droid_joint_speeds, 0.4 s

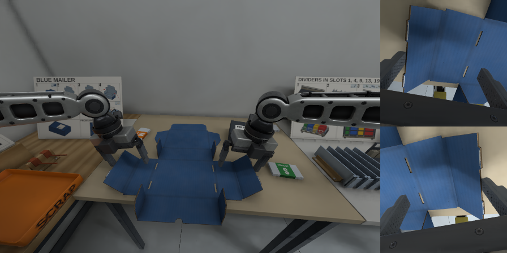R joints 108 45 -109 112 104 -72 63, 408 -142 72, 0 15 -99, 0 -99 -15, 110. L joints 112 57 -114 112 104 -74 51, 408 222 72, 0 -15 -99, 0 -99 15, 110. Torso joints 269. Base. Camera 128 4 402, 83 4 -55, 5 -100 0

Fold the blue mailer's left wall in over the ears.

[0.14, -0.04, -0.05, 0.00, 0.02, -0.15, 0.04, 0.18, 0.13, 0.06, -0.02, 0.06, -0.04, -0.18, 0.03, 0.00, 0.001, 0.000, 0.000, 0.000]
